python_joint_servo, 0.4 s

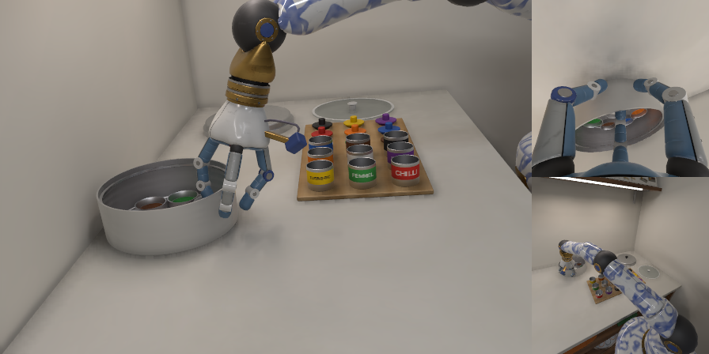R joints -24 61 -3 42 2 59 -13, 716 278 55, 28 11 -95, 77 56 30, 44, tips 0 -30 147, 26 15 147, -26 15 147. Torso joints 459. Base. Camera 547 1025 388, 13 -92 -37, -99 -10 -10
arm.servo_j([-0.421, 1.064, -0.049, 0.731, 0.043, 1.038, -0.228])
arm.gripper.move(0.044)
arm.move_thumb(0.000, -0.030, 0.147)
arm.move_index(0.026, 0.015, 0.147)
arm.move_middle(-0.026, 0.015, 0.147)
torso.move(0.459)
base.move(0.000, 0.000, 0.000)

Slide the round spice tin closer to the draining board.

arm.servo_j([-0.474, 0.946, -0.054, 0.953, 0.030, 0.950, -0.197])
